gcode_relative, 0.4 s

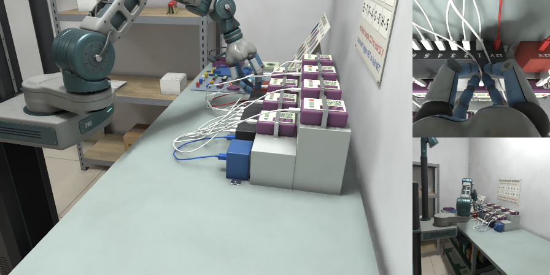R 570 350 912, 42 2 -91, 61 73 30, 18, tips 0 -21 157, 21 0 157, 0 16 158, -17 0 157. Base. Camera 743 -795 1276, -26 86 -44, 96 28 -1

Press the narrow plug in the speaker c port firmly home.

G91 G1 X0.2 Y-0.6 Z0.1 A0.0 B0.0 C0.0 S29.6
M100 (middle) 0.0 5.1 -1.3
M100 (ring) 0.3 0.0 0.7
M100 (base) -0.2 0.0 0.0
